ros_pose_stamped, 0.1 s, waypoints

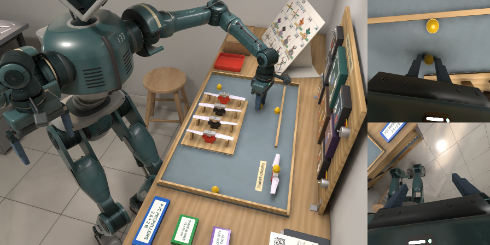R 280 -302 1059, 0 0 -100, 4 -100 0, 110. L 402 482 798, 0 0 -100, 15 -99 0, 34. Base. Camera 910 -468 1589, -54 54 -65, 73 69 -3
right_pose: {position: {x: 0.2805, y: -0.3019, z: 1.0589}, orientation: {x: 1.000, y: 0.021, z: 0.000, w: 0.000}}
right_gripper: {position: 0.1100}
left_pose: {position: {x: 0.4023, y: 0.4821, z: 0.7976}, orientation: {x: 0.997, y: 0.074, z: -0.002, w: 0.001}}
left_gripper: {position: 0.0342}
base: {forward: 0.0000, left: 0.0000, turn_left: 0.000}

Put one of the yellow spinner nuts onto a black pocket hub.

right_pose: {position: {x: 0.2808, y: -0.3023, z: 1.0593}, orientation: {x: 1.000, y: 0.018, z: 0.000, w: 0.000}}
left_pose: {position: {x: 0.4016, y: 0.4814, z: 0.7945}, orientation: {x: 0.997, y: 0.072, z: -0.001, w: 0.000}}
base: {forward: -0.0002, left: 0.0001, turn_left: 0.000}
